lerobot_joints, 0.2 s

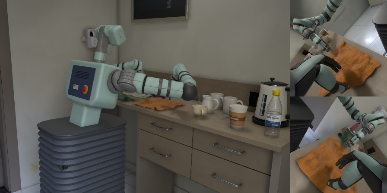R joints 68 65 -38 109 130 -88 -9, 492 -151 910, 2 0 -100, 3 100 0, 40, tips 12 13 105, 18 66 106, 3 65 105. L joints 82 55 -52 107 122 -80 -1, 490 54 913, 2 0 -100, 0 100 0, 40, tips 13 -13 104, 18 -66 105, 4 -66 105. Torso joints 151. Base. Camera -782 -1291 1259, 68 71 -20, 73 -69 2
{"right_j1.pos": 68.4, "right_j2.pos": 65.1, "right_j3.pos": -38.1, "right_j4.pos": 108.6, "right_j5.pos": 129.9, "right_j6.pos": -87.7, "right_j7.pos": -9.1, "right_grip.pos": 50, "right_thumb_x.pos": 12.4, "right_thumb_y.pos": 12.6, "right_thumb_z.pos": 104.7, "right_index_x.pos": 18.2, "right_index_y.pos": 65.6, "right_index_z.pos": 105.8, "right_middle_x.pos": 3.4, "right_middle_y.pos": 65.5, "right_middle_z.pos": 105.4, "left_j1.pos": 82.5, "left_j2.pos": 54.8, "left_j3.pos": -52.4, "left_j4.pos": 106.7, "left_j5.pos": 122.2, "left_j6.pos": -79.7, "left_j7.pos": -1.5, "left_grip.pos": 49, "left_thumb_x.pos": 12.7, "left_thumb_y.pos": -13.4, "left_thumb_z.pos": 104.1, "left_index_x.pos": 17.6, "left_index_y.pos": -65.9, "left_index_z.pos": 104.8, "left_middle_x.pos": 3.7, "left_middle_y.pos": -65.7, "left_middle_z.pos": 105.3, "t1.pos": 150.6, "forward.pos": 0.0, "left.pos": 0.0, "turn_left.pos": 0.0}

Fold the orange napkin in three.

{"right_j1.pos": 71.3, "right_j2.pos": 62.3, "right_j3.pos": -39.1, "right_j4.pos": 101.8, "right_j5.pos": 130.3, "right_j6.pos": -90.1, "right_j7.pos": -11.9, "right_grip.pos": 50, "right_thumb_x.pos": 12.6, "right_thumb_y.pos": 12.7, "right_thumb_z.pos": 104.9, "right_index_x.pos": 18.2, "right_index_y.pos": 65.6, "right_index_z.pos": 105.8, "right_middle_x.pos": 3.4, "right_middle_y.pos": 65.5, "right_middle_z.pos": 105.4, "left_j1.pos": 84.5, "left_j2.pos": 52.3, "left_j3.pos": -52.4, "left_j4.pos": 99.5, "left_j5.pos": 124.1, "left_j6.pos": -82.0, "left_j7.pos": -5.0, "left_grip.pos": 50, "left_thumb_x.pos": 12.8, "left_thumb_y.pos": -13.1, "left_thumb_z.pos": 104.1, "left_index_x.pos": 17.6, "left_index_y.pos": -65.9, "left_index_z.pos": 104.8, "left_middle_x.pos": 3.7, "left_middle_y.pos": -65.8, "left_middle_z.pos": 105.2, "t1.pos": 150.5, "forward.pos": 0.0, "left.pos": -0.1, "turn_left.pos": 0.0}
